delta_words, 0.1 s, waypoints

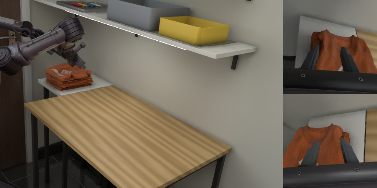R -301 574 1797, 24 57 79, 79 36 -50, 43. L -425 572 1937, 75 60 27, 54 -33 -77, 43. Base. Camera 722, 4 37 93, 99 -10 0

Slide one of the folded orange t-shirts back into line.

R left 20 up 23 near 34 tipnear 2 ccw 1 tipright 1 open 10 L left 26 up 21 near 31 tipaway 2 tipleft 3 open 10 B500500500
